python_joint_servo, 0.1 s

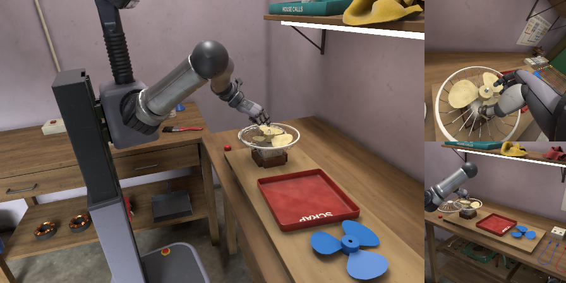R joints 139 40 42 130 68 79 -19, 478 -146 181, 42 17 -89, 41 -91 2, 35, tips 13 7 105, 12 72 106, 5 37 62, -8 34 55. Torso joints 736. Camera -14 -981 588, 30 85 -44, 92 -38 -9
arm.servo_j([2.422, 0.691, 0.741, 2.273, 1.188, 1.374, -0.338])
arm.gripper.move(0.035)
arm.move_thumb(0.013, 0.007, 0.105)
arm.move_index(0.012, 0.072, 0.106)
arm.move_middle(0.005, 0.037, 0.062)
arm.move_ring(-0.008, 0.034, 0.055)
torso.move(0.736)

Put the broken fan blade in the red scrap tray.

arm.servo_j([2.365, 0.699, 0.694, 2.223, 1.126, 1.359, -0.265])
arm.move_ring(-0.008, 0.034, 0.056)
